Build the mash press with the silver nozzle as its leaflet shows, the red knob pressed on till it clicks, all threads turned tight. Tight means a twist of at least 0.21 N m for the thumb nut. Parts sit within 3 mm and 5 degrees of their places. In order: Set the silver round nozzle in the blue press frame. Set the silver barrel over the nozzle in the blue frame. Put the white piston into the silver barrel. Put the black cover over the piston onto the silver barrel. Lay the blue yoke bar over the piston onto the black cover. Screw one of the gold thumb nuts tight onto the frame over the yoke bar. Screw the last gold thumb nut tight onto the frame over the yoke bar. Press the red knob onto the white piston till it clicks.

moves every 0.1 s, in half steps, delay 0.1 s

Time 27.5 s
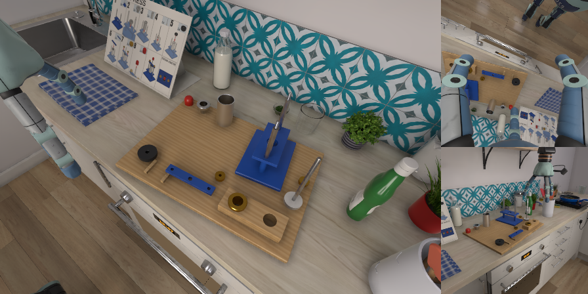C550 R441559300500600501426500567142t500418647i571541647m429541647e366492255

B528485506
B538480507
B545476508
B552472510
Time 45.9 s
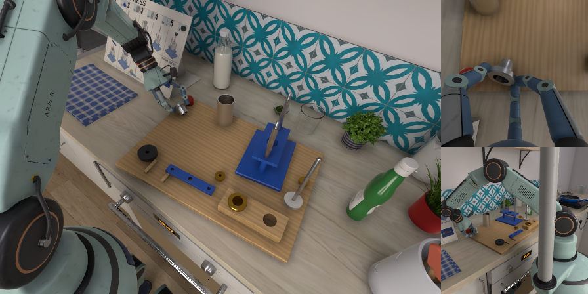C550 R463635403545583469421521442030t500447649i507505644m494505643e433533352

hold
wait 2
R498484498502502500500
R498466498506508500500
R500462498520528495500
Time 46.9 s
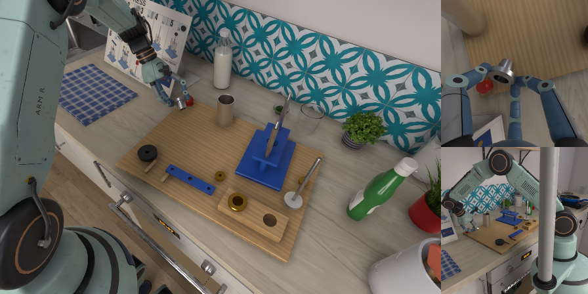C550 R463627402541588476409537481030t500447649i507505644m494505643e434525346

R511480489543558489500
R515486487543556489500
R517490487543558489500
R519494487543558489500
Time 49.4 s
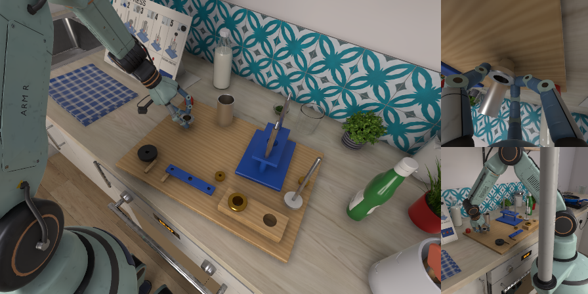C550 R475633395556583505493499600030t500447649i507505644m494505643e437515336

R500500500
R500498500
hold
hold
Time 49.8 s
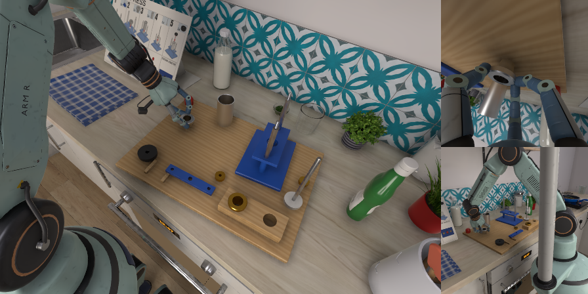C550 R475633395556583504493499600030t500447649i506505644m494505643e437515336

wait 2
Rt500510500i494495496m506494496
Rt500478496i507504499m493504499
Rt500476495
Rt500476494i507504499
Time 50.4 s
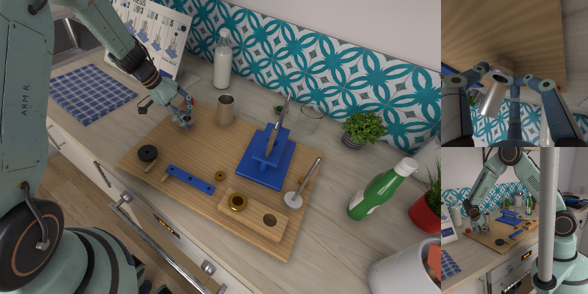C550 R475633395556583505493499600046t500431646i510506642m491507642e437515336

Rt500494498i509505501m491505501
Rt500508502i512506503m488506503
Rt500512503i513507504m487507504
Rt500510502i514508503m486507503
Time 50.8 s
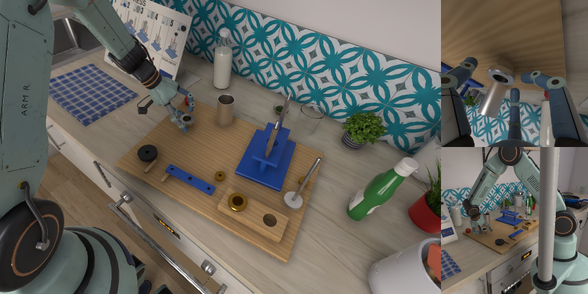C550 R475633395556583505493499600063t500428645i520512644m481512644e437515336

Rt500506501i513507502m487507502
Rt500503500i512507501m488507501
Ri509505500m490505500
Rm494503500
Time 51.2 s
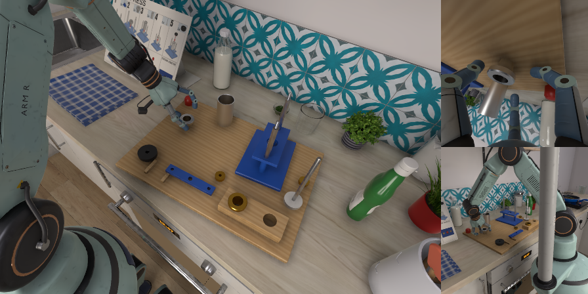C550 R475633395556583505493499600081t500436647i535521647m465520647e437515336

R500500498500502502500t500512500i502501500
R502490494501506508500t500518500
R507480490503512516500t500516500
R509476487504524530500t500501500i496498500m504498500
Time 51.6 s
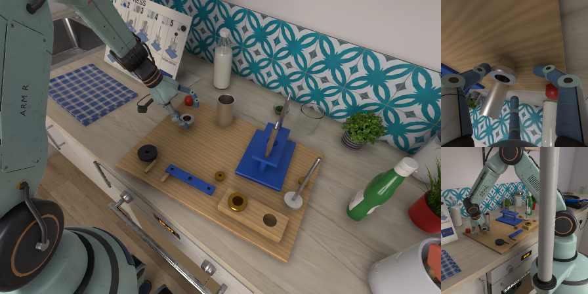C550 R475631394552585503496498600077t500450647i539522647m461522647e437514335

R509480487505532542500t500505499i489494498m511494498
R509480487507534547500t500511499i483490496m517490496
R509482487507534547500t500504500i504502500m496502500
R509484485507534547500
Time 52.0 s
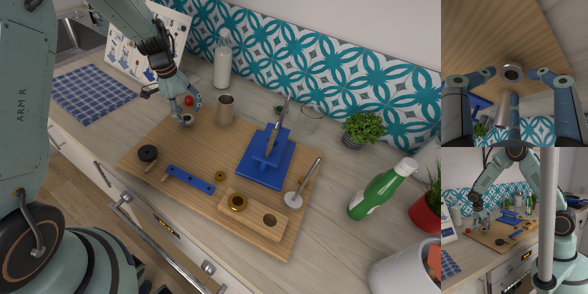C550 R476627390524597498520496598053t500459646i527516645m473516644e444510329

R509488485505530542500
R507492492504518526500
hold
R498500500500502502500
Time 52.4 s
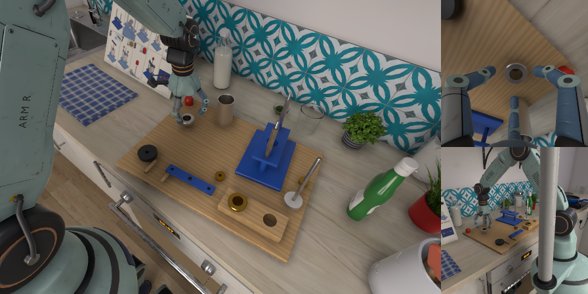C550 R477625388500600500537500593072t500456647i538522646m462522646e450510325

hold
hold
hold
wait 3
R500516500t500505500i496498500m504498500
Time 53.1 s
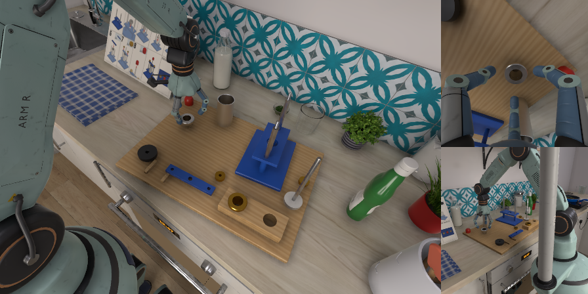C550 R477625388500600500538500593073t500456647i538522646m462522646e450510325

R498532502
R498534502t500505500i496498500m504498500
R500526500t500505500i496498500m504498500
R500514500t500505500i496497500m504498500
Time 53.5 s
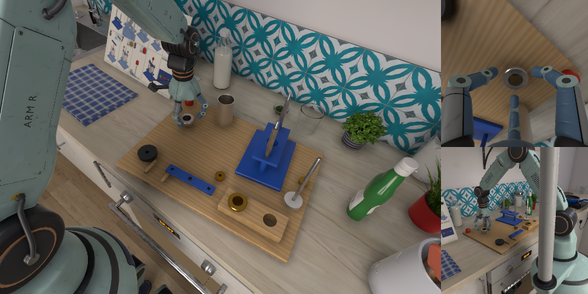C550 R476631389500600500538500593064t500461647i535520647m465520646e452512328

Rt500505500i496497500m504498500
R500500500t500505500i496497500m504497500
Rt500505500i496498500m504497500
Rt500505500i496498500m504498500
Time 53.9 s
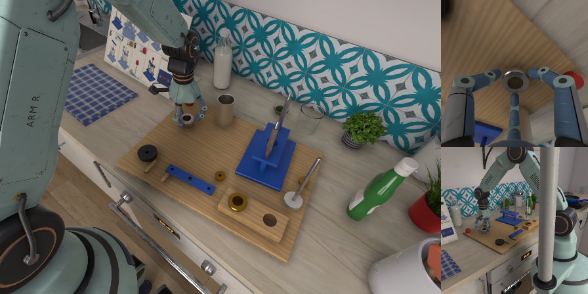C550 R477632389500600500538500593052t500467647i530517647m470517646e452513328

Rt500505500i496498500m504498500
Rt500505500i499500500m504498500
Rt500503499i496498499m503498499
Rt500509497i488493496m511494496
Rt500514494i480488492m518489492
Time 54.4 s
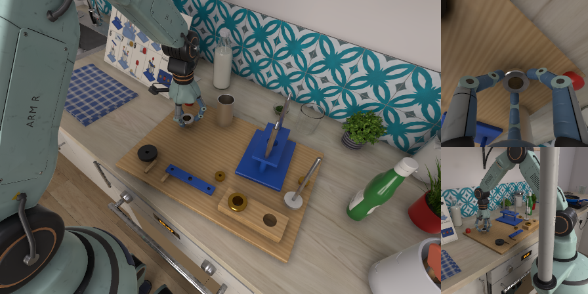C550 R477632389500600500538500593046t500471647i528516647m473516647e452513328

Rt500516493i478487490m520488491
hold
hold
R508482495500502500500
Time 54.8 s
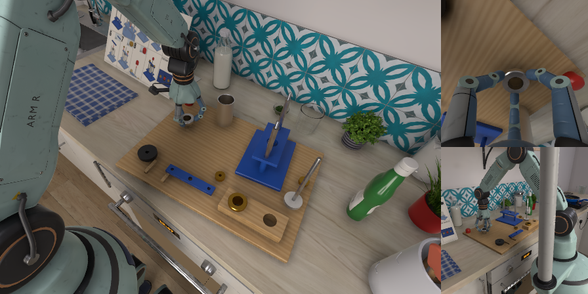C550 R477632389500600500538500593043t500473646i527515646m474515646e452513328

R521464489500506500500i480488491
R548458477500512500500
R571464465500518500500
R583466460500520500500
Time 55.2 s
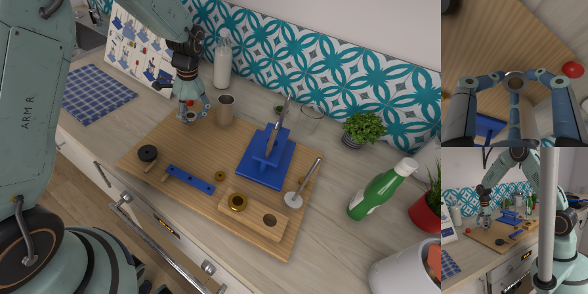C550 R482626386500600500542500591043t500473646i527515646m474515646e453510325

R585466458500520500500
R585466458500522500500
R583466458498522500500
R583466460498520498500
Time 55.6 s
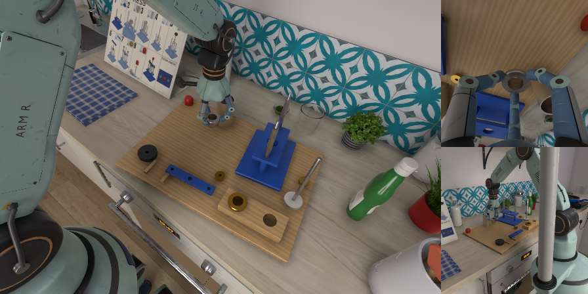C550 R500619377499600501556500583043t500473646i527515646m474515646e458508318

R585468458500520498500
R585468458500522500500
R585466456498522500500
R583468458498520498500
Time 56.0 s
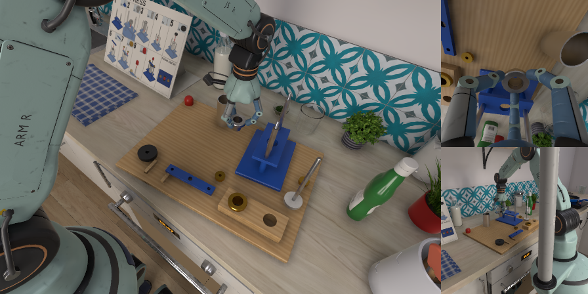C550 R521611367499600501570500571043t500473646i527515646m474515646e466509313

R583470460500520498500
R579482462500520500500
R571498465500516500500
R544516479498510498500
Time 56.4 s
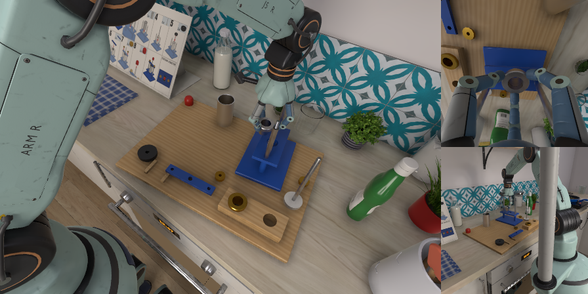C550 R536606359499600501579500562043t500473646i527515646m474515646e472512311

R515526491
R500520500
hold
hold
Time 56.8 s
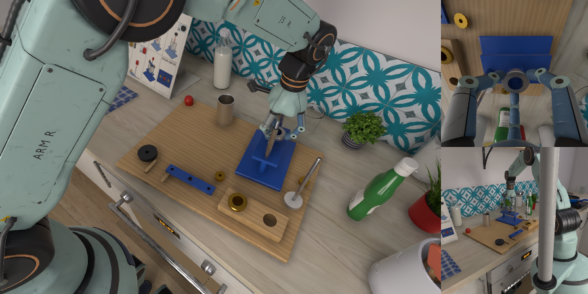C550 R542610356500600500581500558043t500473646i527515646m474515646e476514311

hold
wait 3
R500502500
R498506502
R498508502
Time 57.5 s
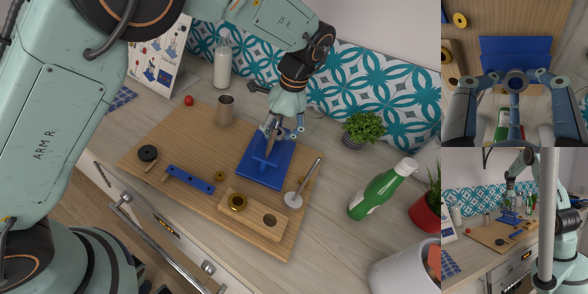C550 R542610356500600500581500558043t500473646i527515646m474515646e476514311

R500510502
R500510500
R500510500
R500508500
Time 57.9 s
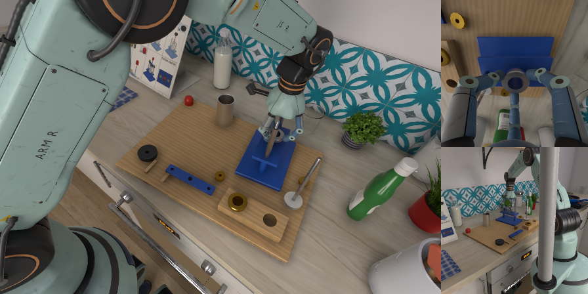C550 R542612356500600500581500558043t500473646i527515646m474515646e476515312

R500510500
R500510500
R500510500
R500508500
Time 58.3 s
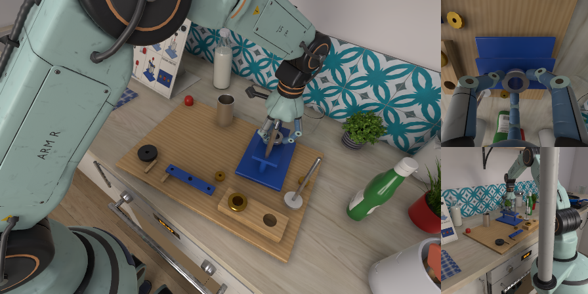C550 R542615356500600500581500558043t500473646i527515646m474515646e477516312

R500508500
R500510500
R498510500
R498508500
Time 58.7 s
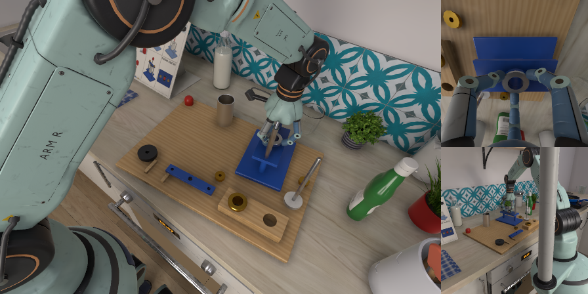C550 R542617356500600500581500558043t500473646i527515646m474515646e478516313

R500508500
R500508500
R500498500
hold
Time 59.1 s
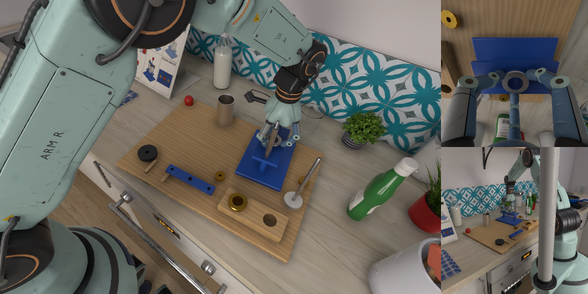C550 R542618357500600500581500558043t500472646i527515646m474515646e478517313

hold
Rt500515494m520489491
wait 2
R500498500t500508497i489494496m511494496
R500492500t500499500i499500500m500499500
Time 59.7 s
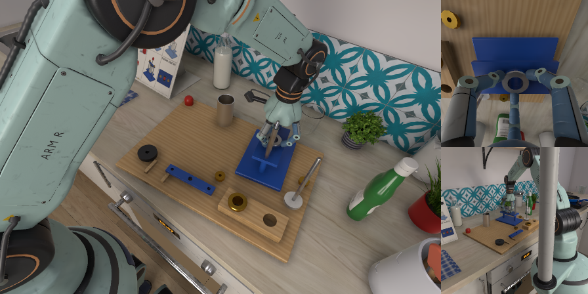C550 R542618357500600500581500558043t500472646i527515646m474515646e478517313

R498476500t500498500i502501500m498501500
R490462505t500496500i503502500m497502500
R460460519t500489500i509505500m491505500
R433472535t500483500i513508500m487508500
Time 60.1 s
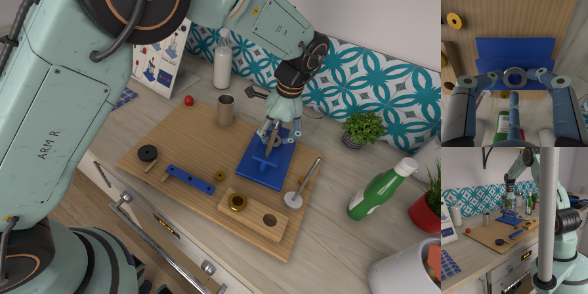C550 R541613357500600500581500558048t500470646i528516646m472516646e476515312

R418482546t500486500i511506500
R416488552m493504500
R419490560
R427490569502500502500
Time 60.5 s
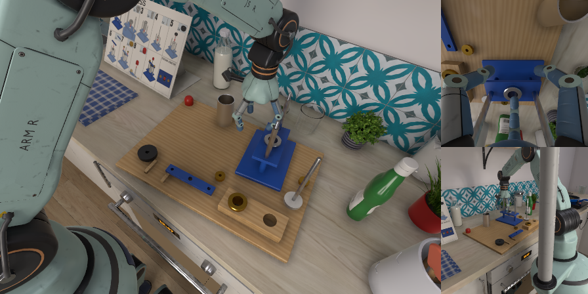C550 R525609366501600500581500558077t500453646i541523646m460523646e466510313

R442488580
R456490587
R469492590
R478496585
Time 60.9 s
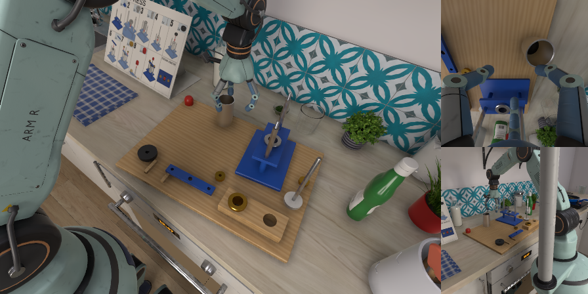C550 R510606385500600500581500558079t500452646i541524646m459524646e462513323

R486510559
R494522528
R499516508
R500506500
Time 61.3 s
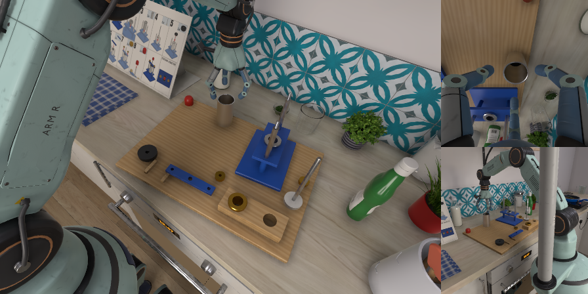C550 R508608396500600500581501558079t500452646i541524646m459524646e463517328

hold
hold
hold
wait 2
R500522500t500505500i496498500m504498500
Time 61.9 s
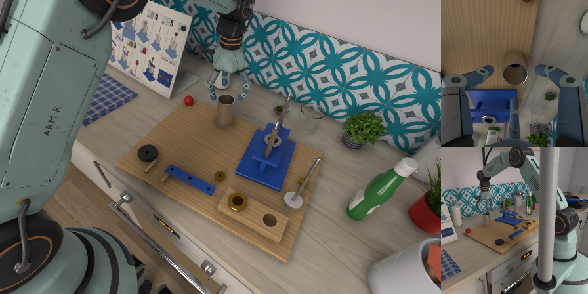C550 R508609396499600500581500558079t500452646i541524646m459524646e463518328

R500542498
R500548498t500505500i496498500m504498500
R500538500t500505500i496498500m504498500
R500522500t500505500i496498500m504498500
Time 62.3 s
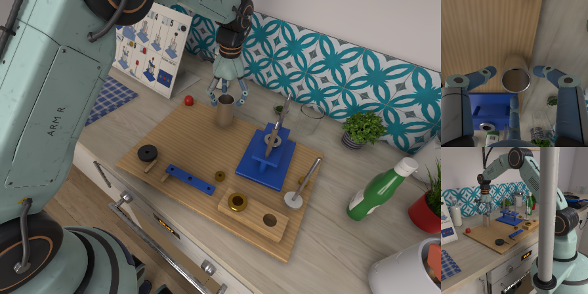C550 R508616396499600500581500558071t500457646i538522646m462522646e464519330

Rt500505500i496498500m504498500
Rt500505500i496498500m504498500
Rt500505500i496497500m504497500
Rt500505500i496497500m504497500
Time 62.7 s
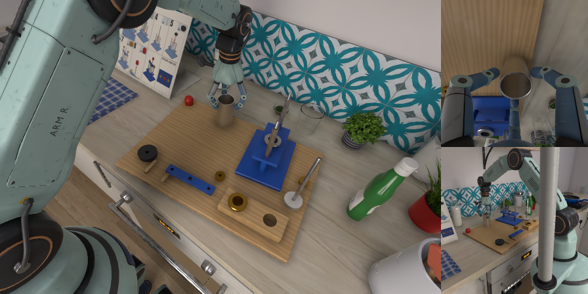C550 R508618396500600500581500558061t500463646i534520647m466520647e464520330

Rt500504500i496497500m504497500
Rt500505500i500501500m504498500
Rt500503499i495497499m505497499
Rt500509497i486492496m513493496
Rt500515495i478487492m520488492
Rt500516494i478488491m521488491
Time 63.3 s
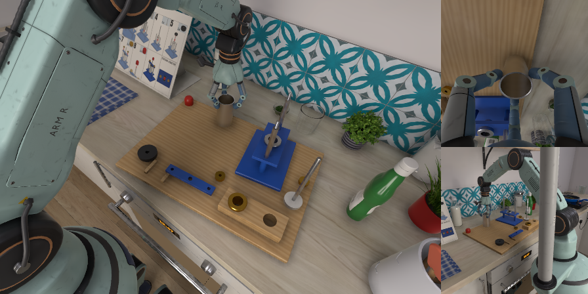C550 R508618396500600500581500558052t500468646i531518647m470517647e464520330

hold
R500496500
R504480494
R513460483
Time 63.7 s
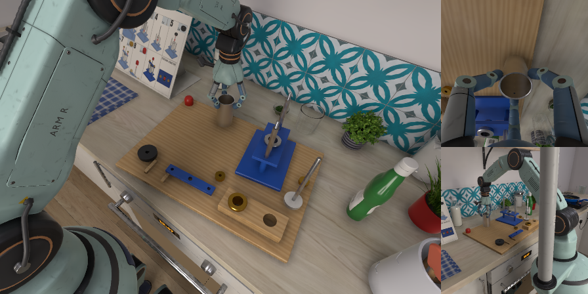C550 R508618396499600500581500558050t500469646i530517646m470516646e464520330

R531448462
R544444443
R553444434
R553444432
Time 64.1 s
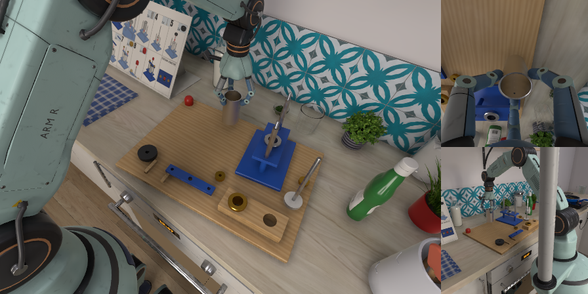C550 R514608388500600501581500558050t500469646i530517646m470516646e465515324

R553446432
R555448432
R559452430
R561460430
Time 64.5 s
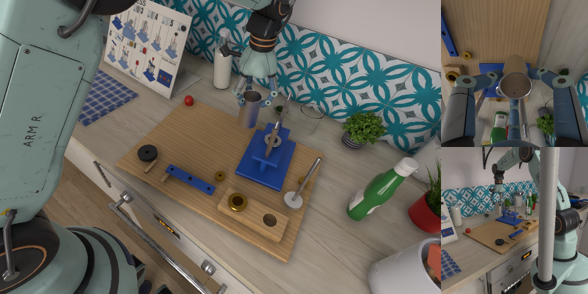C550 R527595371499600501581500558050t500469646i530517646m470516646e467510313

R563478432
R563494440m521490492
R543512461
R521522482
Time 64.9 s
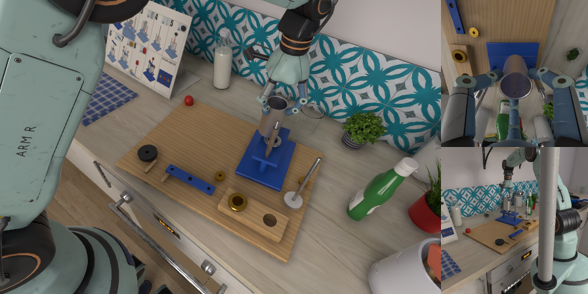C550 R540592358499600501581500558050t500469646i530517646m470517646e472511309

R506516496
R500506500
hold
hold
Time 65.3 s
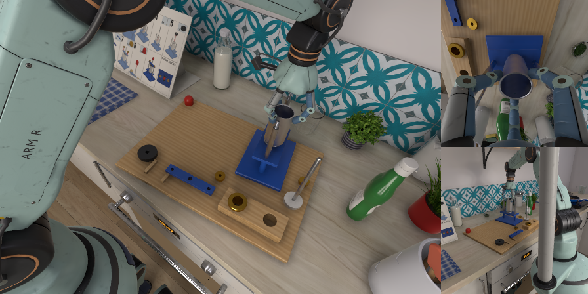C550 R542595357499600501581500558050t500469646i530517646m470517646e473511309

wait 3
R500502498
R500504498
R498508498
R498510500
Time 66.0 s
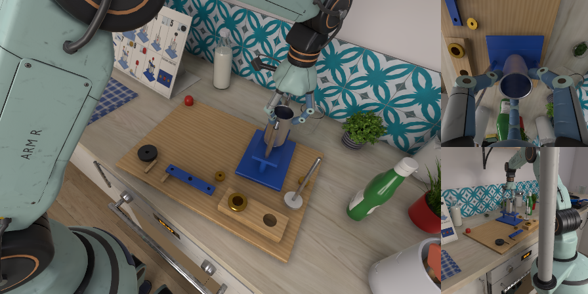C550 R542595356500600501581500558050t500469646i530517646m470517646e473511309

R500508500
R500508500
R500510500
R500510500
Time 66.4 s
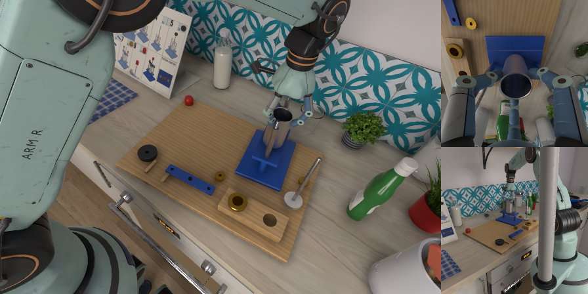C550 R542597356500600501581500558050t500469646i530517646m471517646e473511309

R500506500
hold
hold
Rt500507498i489494497m511495497
R502492500t500501500i499500500m501500500
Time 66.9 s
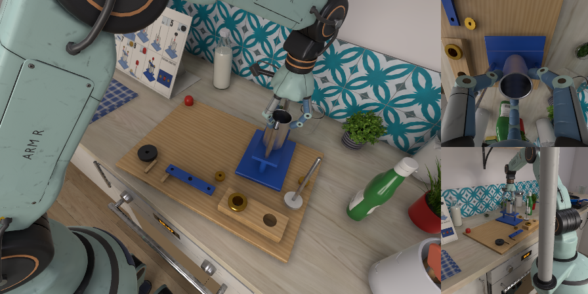C550 R542598356500600501581500558050t500469646i530517646m470517646e473512309

R502470500t500498500i502501500m498501500
R502444496t500496500i503502500m497502500
R505422484t500492500i505503500m495503500
R510414467t500492500i505503500m495503500
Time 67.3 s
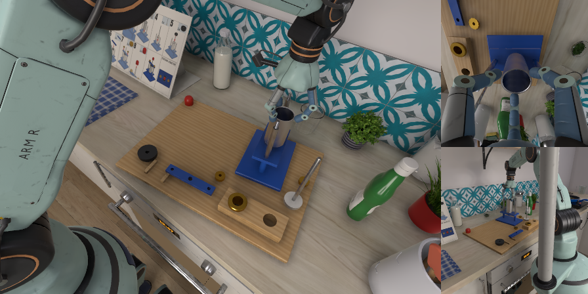C550 R542590356500600501581500558057t500466646i533519647m468519647e472511308

R523438437t500495500i502501500m497502500
R533470410
R540486397
R538490394
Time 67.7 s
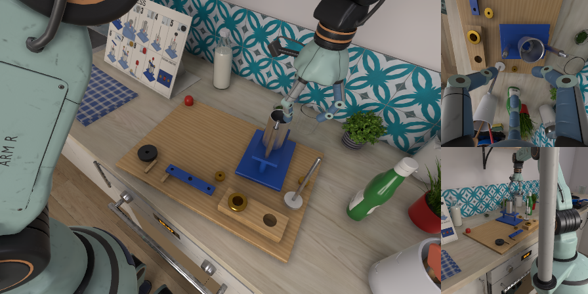C550 R548579340500600501581500558067t500459646i536521647m464521647e471507302

R535502400
R533514412
R520528445
R508536478
